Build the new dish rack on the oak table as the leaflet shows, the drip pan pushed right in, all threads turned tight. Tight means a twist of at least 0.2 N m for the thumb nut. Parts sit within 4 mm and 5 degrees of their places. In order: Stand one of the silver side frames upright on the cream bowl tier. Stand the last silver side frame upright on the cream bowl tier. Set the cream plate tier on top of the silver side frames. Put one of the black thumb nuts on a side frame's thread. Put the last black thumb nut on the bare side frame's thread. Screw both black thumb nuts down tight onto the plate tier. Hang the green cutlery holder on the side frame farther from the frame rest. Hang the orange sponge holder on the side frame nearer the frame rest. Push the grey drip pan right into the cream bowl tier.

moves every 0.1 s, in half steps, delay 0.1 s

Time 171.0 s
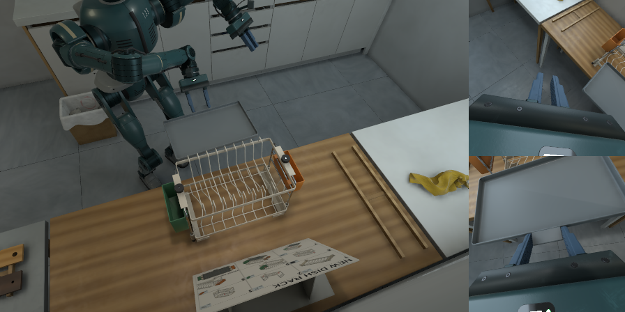C554 R474715455526570433407500463055e425646434 L527673507561571464449500414016e500642601

R517592480498504498500e510572504
R517582474498506498500e506562502
R515570470
R513546472498502500500
R509528478498502500500
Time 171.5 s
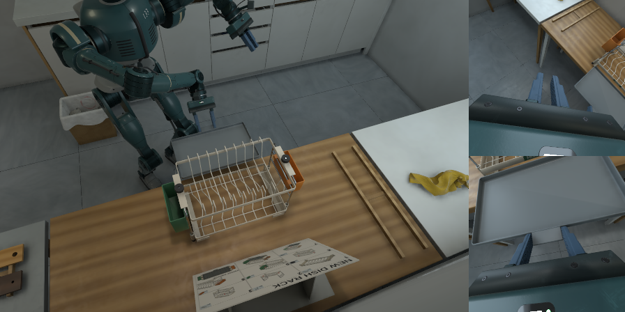C554 R478738448524570433406501467055e426661434 L527673507561571464449499414016e500643601

R504512488
hold
R500498500
hold
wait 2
R502500488
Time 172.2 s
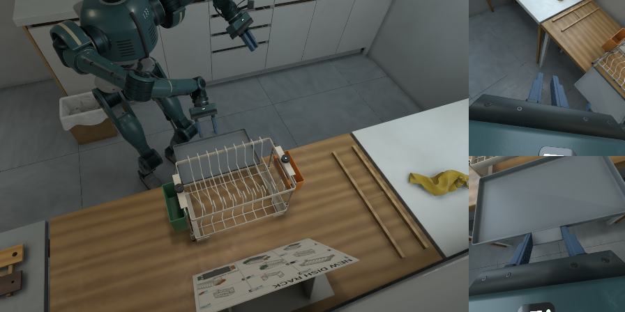C554 R479740446523570432405501468055e426662434 L527673507561571464449499414016e500643601

R507500476
R511500462498502500500
R515498452
R519500444
R522500437
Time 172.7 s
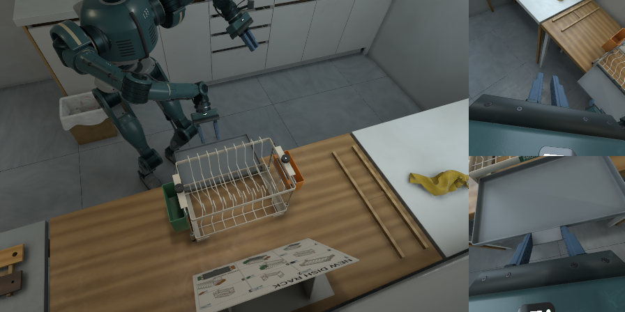C554 R482741437523570432405500468055e425661431 L527673507561571464449499414016e500643601

R524500433
R524500429
R524502427
R526502425
R526502427e494504494
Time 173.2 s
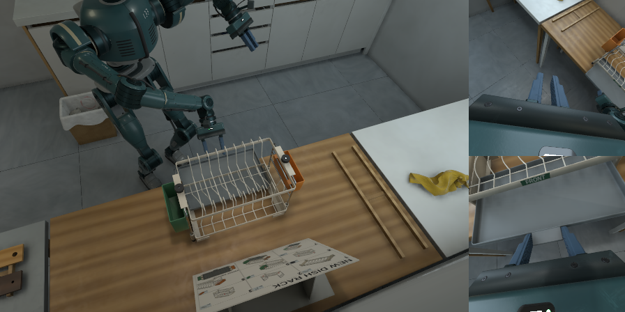C554 R490742416523570432405500468055e420663426 L527673507561571464449499414016e500643601

R522502431e496506496
R520500438e498508498
R519500444
R517500454
R513500464
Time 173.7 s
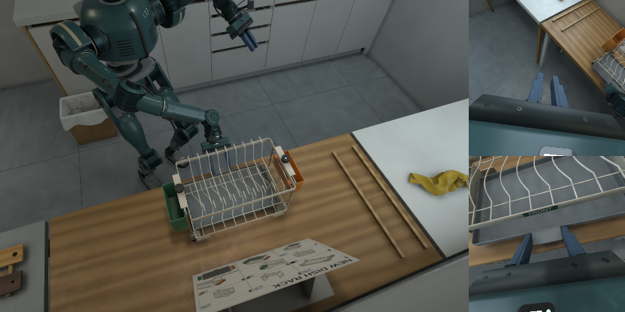C554 R495742400523570432405500468055e419665425 L527673507560571464449499414016e500642601

R509498472
R509498478
R506498484
R504500490
hold
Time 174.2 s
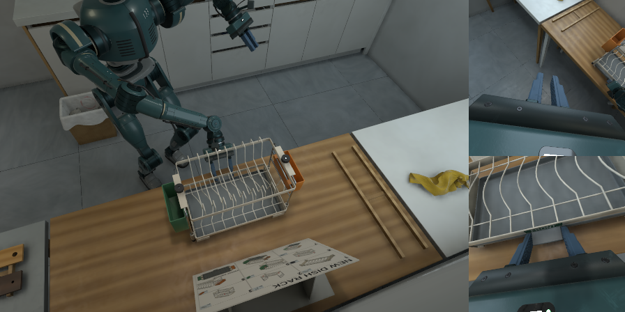C554 R497742395523570432405501468055e420667425 L527673507561571464449499414016e500642601

hold
R500498498498500500500
hold
R500500498500500500521
hold
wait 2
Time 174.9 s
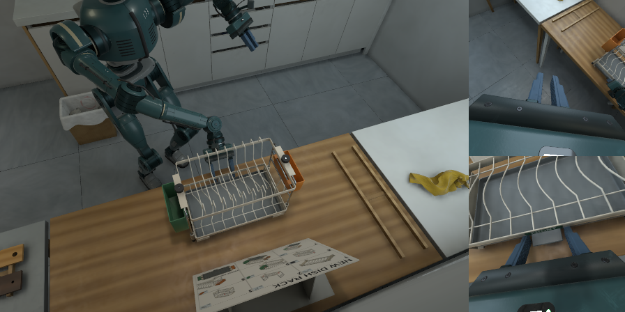C554 R497742394523570432405501468069e419667425 L527673507561571464449499414016e500642601

hold
hold
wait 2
R496488514
R491474526
R489462534
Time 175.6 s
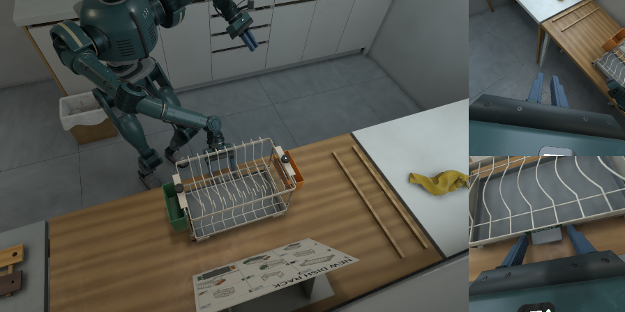C554 R497742395523570432405500468076e419666425 L527673507561571464449499414016e500642601

R487458540
R485456544
R485456544
R485454544
R485456542
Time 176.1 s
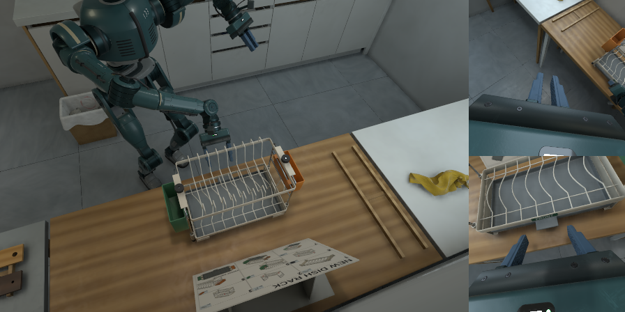C554 R493730406523570432405501468076e418656422 L527673507561571464449499414016e500642601

R487462536e502466504
R491472528
R496484516
R498496506
hold
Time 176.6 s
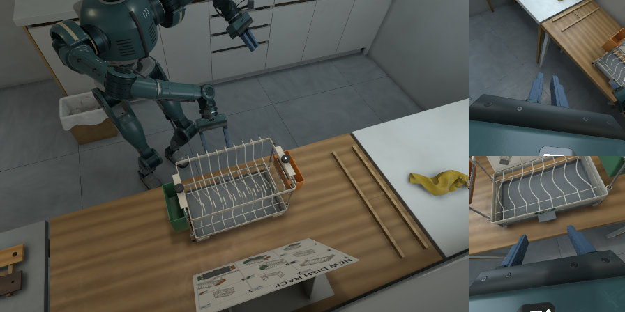C554 R490722414523570432405500468076e417649423 L527673507561571464449499414016e500642601

hold
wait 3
R502502498
hold
R500500500
hold
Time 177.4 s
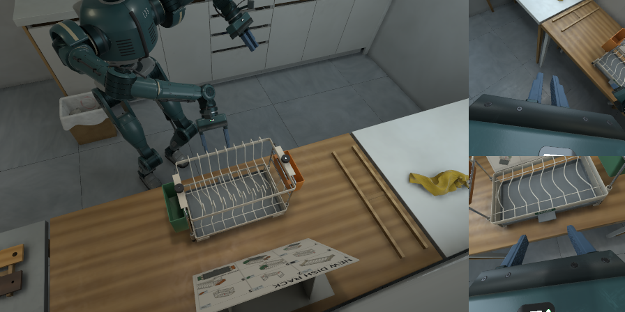C554 R490722414523570432405500468076e417649423 L527673507561571464449499414016e500642601

hold
hold
hold
hold
hold
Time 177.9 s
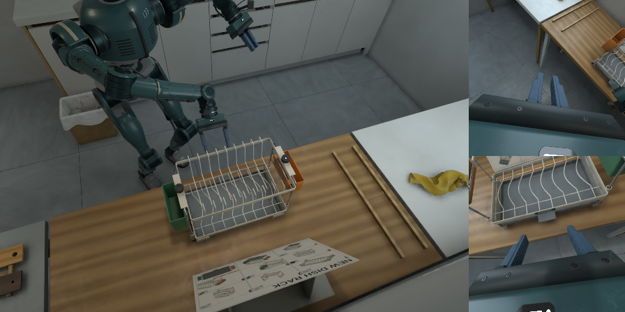C554 R490722414523570432405500468076e417649423 L527673507561571464449499414016e500642601

hold
hold
hold
hold
hold
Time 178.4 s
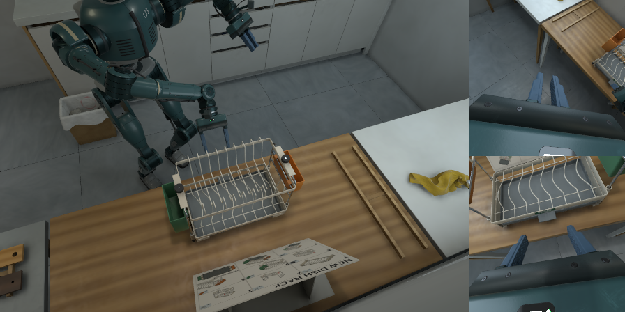C554 R490722414523570432405500468076e417649423 L527673507561571464449499414016e500642601

done
